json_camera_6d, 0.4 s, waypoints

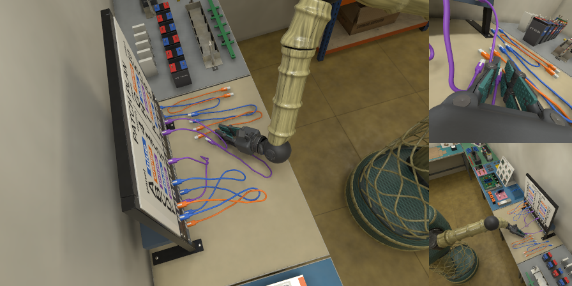R 32 -38 1042, -73 -26 63, 55 -77 32, 12. Base. Camera 1757, -12 -46 -88
{"arm": {"position": [0.032, -0.038, 1.042], "rotation": [-0.397, -0.581, -0.711, 0.551, -0.770, 0.322], "gripper": 0.012}, "base": [0.000, 0.000, 0.000]}

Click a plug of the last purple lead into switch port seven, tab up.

{"arm": {"position": [0.059, -0.044, 1.025], "rotation": [-0.400, -0.577, -0.712, 0.539, -0.776, 0.326], "gripper": 0.000}, "base": [0.000, 0.000, 0.000]}
